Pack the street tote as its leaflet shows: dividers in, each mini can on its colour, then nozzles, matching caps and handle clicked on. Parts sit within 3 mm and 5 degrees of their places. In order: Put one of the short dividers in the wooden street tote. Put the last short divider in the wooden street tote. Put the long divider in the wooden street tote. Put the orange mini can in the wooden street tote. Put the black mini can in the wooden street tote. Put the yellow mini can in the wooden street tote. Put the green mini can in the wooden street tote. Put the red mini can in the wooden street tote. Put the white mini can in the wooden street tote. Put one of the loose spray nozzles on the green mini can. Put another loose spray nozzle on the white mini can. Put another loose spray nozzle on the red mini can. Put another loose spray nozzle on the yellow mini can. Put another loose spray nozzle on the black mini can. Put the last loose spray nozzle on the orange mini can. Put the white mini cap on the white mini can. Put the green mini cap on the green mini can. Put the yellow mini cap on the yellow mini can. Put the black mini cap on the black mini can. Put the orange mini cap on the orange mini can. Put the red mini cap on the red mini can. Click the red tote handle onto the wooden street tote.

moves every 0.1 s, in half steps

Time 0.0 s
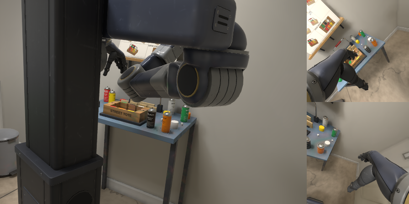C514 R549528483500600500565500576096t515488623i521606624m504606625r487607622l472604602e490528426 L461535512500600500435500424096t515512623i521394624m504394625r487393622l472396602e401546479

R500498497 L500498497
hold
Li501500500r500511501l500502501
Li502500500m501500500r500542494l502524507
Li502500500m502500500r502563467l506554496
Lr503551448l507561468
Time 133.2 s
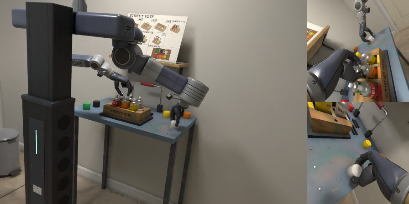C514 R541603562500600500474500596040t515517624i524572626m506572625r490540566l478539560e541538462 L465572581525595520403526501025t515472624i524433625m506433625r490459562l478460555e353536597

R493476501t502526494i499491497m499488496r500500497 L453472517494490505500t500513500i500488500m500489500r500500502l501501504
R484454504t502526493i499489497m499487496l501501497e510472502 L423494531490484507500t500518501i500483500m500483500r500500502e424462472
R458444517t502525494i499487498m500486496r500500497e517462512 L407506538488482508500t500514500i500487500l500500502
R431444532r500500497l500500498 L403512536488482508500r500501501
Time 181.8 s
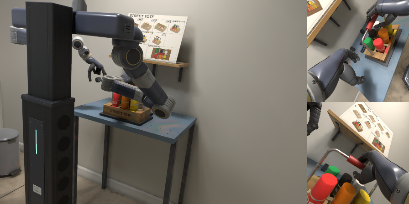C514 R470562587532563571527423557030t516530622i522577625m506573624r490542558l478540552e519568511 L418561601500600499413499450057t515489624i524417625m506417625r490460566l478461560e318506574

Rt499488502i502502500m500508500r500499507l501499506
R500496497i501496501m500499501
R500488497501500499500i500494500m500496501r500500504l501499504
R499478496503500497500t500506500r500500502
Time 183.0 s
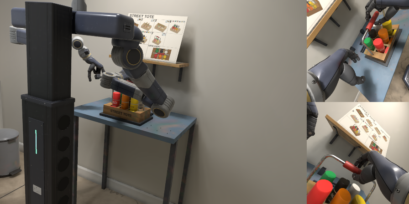C514 R469557587533561572525421555024t515527625i524566625m506567625r490540566l479539559e518567512 L418561601500600499413499450057t515489624i524417625m506417625r490460566l478461560e318506574

Rt500499500i500495500m500495500
Ri500495500m500495500
Rt500508498i499497499m500497498
Rt502522493i498491496m499491495r500500498l500501498
Rt503534487i497485494m499485493r500500497l500500497
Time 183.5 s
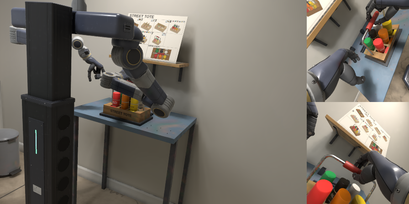C514 R470557587533561572525421555019t515529624i523563625m506563625r490541565l479539558e518567512 L418561601500600499413499450057t515489624i524417625m506417625r490460566l478461560e318506574

Rt504535485i498482493m499484492l501500497
Rm499483492r500500497l501501497
Rr500500497l501501498
Rl500500498
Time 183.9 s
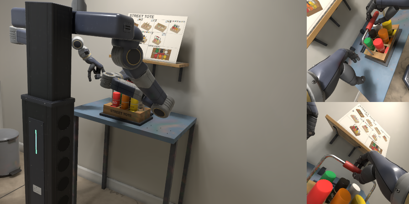C514 R469557587533561572525421555018t515530624i524562625m505562625r490541561l479540555e518567512 L418561601500600499413499450057t515489624i524417625m506417625r490460566l478461560e318506574

Rr500500497l500500498
hold
R500496497r500501497l500501498
R500494497
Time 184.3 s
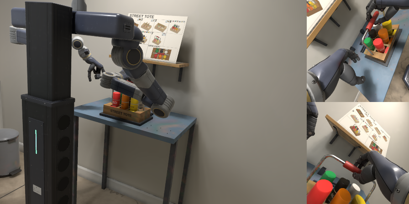C514 R469557587533561572525421555018t515529624i524562625m505562625r490541558l479540553e518567512 L418561601500600499413499450057t515489624i524417625m506417625r490460566l478461560e318506574

R500494497503500500500
R502494496r499501498l500501499
hold
hold
R500498497t502526491i497489496m500489495
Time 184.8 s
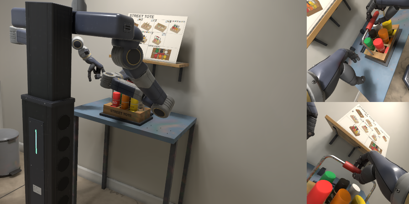C514 R470556587533560572525420555017t515529624i524561625m505561624r490542556l478541551e518567512 L418561601500600499413499450057t515489624i524417625m506417625r490460566l478461560e318506574

R500502497t501508498i499497499m500497499
R502502496500500500500t500499500i500501500m500501500r500500501
Rt500498500i501502500m500502500
Rt500497500i501503500m500503500
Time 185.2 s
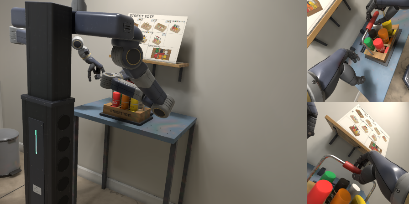C514 R470556587533560573525420554022t515527624i524564625m505563625r490542557l478542551e519567512 L418561601500600499413499450057t515489624i524417625m506417625r490460566l478461560e318506574

R499498496t500496500i500504500m500504500l500499501
R492486480t500489500i500513500m500513500r500500502l500498504
R491472464496500501500m501512500r500499506l500499503e484514498
R512466469486498505500t500494500l501498503e487520477
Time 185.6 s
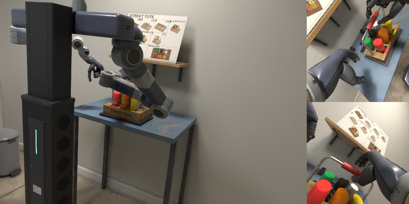C514 R468554583533561572526421556042t515518624i524575625m505575625r490541559l478540554e517569512 L418561601500600499413499450057t515489624i524417625m506417625r490460566l478461560e318506574

R537468481476494509500t500498500i499503500l501499504e501514469
R553472492470492512500r500500502e512500478
R558476498468492513500r500500502l500501503e515492489
R561478498468494513500r500500502l500500502e520484498
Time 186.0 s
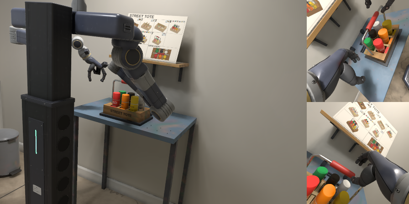C514 R478548581524578558528437573047t515516624i524577625m506577625r490541564l479539558e518570507 L418561601500600499413499450057t515489624i524417625m506417625r490460566l478461560e318507574

R560482496468492513500r500500502
R564486492467490512500e537470493
R570492487467488512500e546466479
R577500477469486510500e540476457
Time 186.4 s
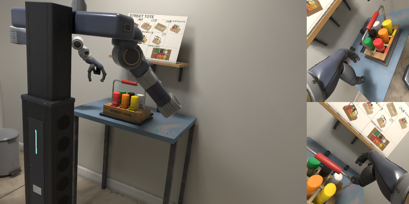C514 R492546579513592538527460588047t515516624i523577625m506577625r490541566l478539559e526564505 L418561601500600499413499450057t515489624i524417625m506417625r490460566l478461560e318506574

R583508472470482509500e530484444
R583512469471480508500
R580514469474482508500
R563512474479486506500
